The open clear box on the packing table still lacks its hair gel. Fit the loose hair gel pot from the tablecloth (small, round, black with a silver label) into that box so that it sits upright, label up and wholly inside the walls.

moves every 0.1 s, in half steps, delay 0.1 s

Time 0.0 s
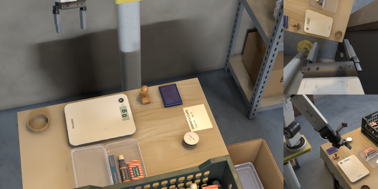C553 R445715474502584446421468447068

hold
R512508493503504497500
R533520484505510493500
R554532472507518489500
R572540462510526487500
R581544460512530486500
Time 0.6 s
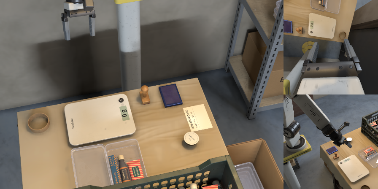C553 R453720469502586449415474454068

R584546464510532487500
R582546468508532488500
R582546468508532488500
R581548466505534491500
R582550465504534492500
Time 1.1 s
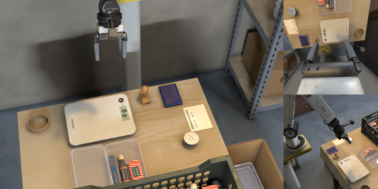C553 R474733460498590457403487478068

R570546469500532497500
R553536473496526501500
R541530477493522503500
R540530476490522503500
R544534475487526506500
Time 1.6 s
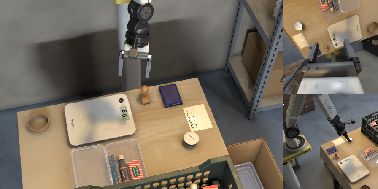C553 R490743453487589456401488504068

R548538474483528508500
R550542476482528509500
R551544474481528508500
R553544473479528506500
R554548472479528506500
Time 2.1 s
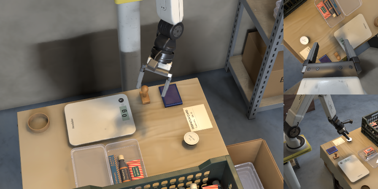C553 R503754446469580448406484530068

R556552473480530503500
R558558474482530499500
R560562472483530498500
R561566471486532496500
R561570471488532494500
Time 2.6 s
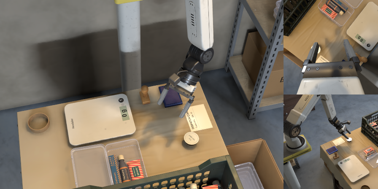C553 R518769439453570446419490557068

R557570475489530493500
R549564478492526493500
R537550483495520494500
R527536489498514494500
R515522493499508496500
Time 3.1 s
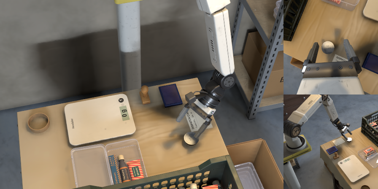C553 R531785433445570454435499576068

R507510497
hold
hold
hold
R505516496
R511534494499502498500
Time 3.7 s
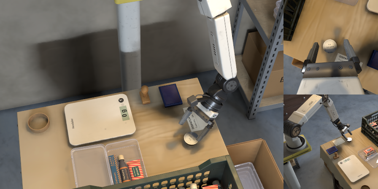C553 R532787433445570454436500577068

R509540495
R506534498
R502524499
R502516499
hold
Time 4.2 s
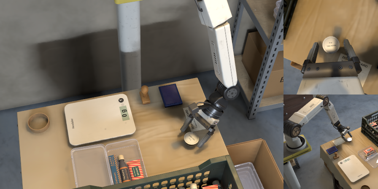C553 R533795432445570455437501577068

hold
R500500500
R500500500500500500486
hold
hold
hold
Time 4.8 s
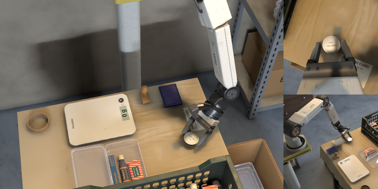C553 R533795432445570455437500577054

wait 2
R500500500500500500497
R500500500500500500496
R500500500500500500497
hold
R500500500500500500497
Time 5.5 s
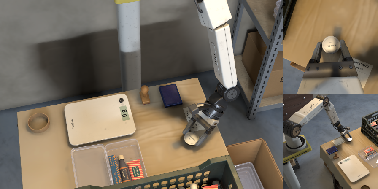C553 R533795432445570455437500577048

hold
R492490499500502500500
R479470496500508500500
R454456488498518501500
R422454480498528501500
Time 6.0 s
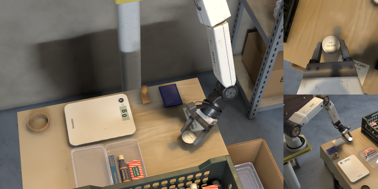C553 R531792431443570456440501580048

R400462475501532502500
R391470472501534502500
R389480471500534500500
R389486471500534500500
R396492473500532500500
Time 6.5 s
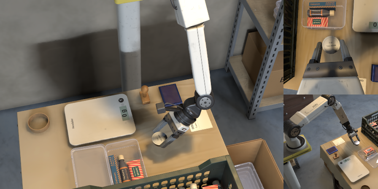C553 R504784424433570475465500594048

R409496476500528500500
R428500484500522500500
R450502489500516500500
R471502493500510500500
hold
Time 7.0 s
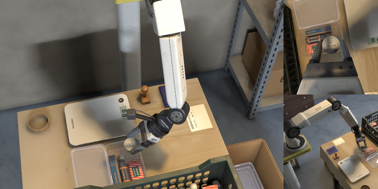C553 R484783419429570490486500599048

R499500498
hold
R500500500
R500502500
R498518501500500503500
R500534503
R501540502
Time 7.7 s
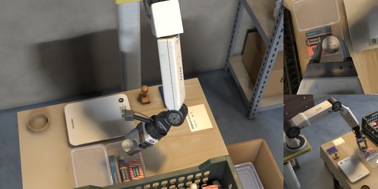C553 R484784419429570490486500599048

R500536500
R500532500
R500526500
R500518500
R500510500
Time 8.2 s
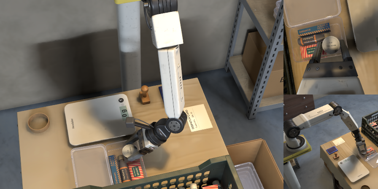C553 R484793419428569490486500599048

hold
hold
hold
R500500500500500500504
hold
hold
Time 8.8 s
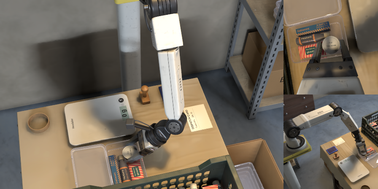C553 R484795419428569490486500599052

hold
R500496500
R500486500
R502472499
R504456499
R511440501500500500512
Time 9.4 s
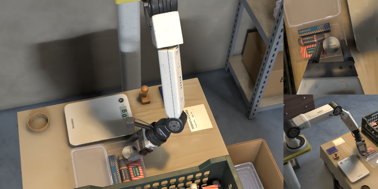C553 R484792419428569490486500599052

R521424504
R528424503502500499506
R531436503
R524458504500500500500
hold
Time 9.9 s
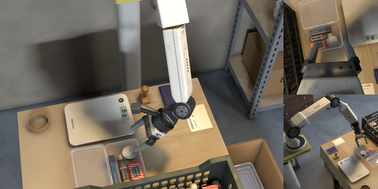C553 R489775420429570490486500599068

hold
hold
R500500500
hold
hold
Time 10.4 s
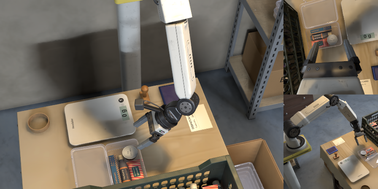C553 R491772420429569490486500599068

hold
hold
hold
hold
hold
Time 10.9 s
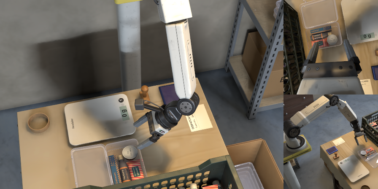C553 R491772420429569490486500599068

done
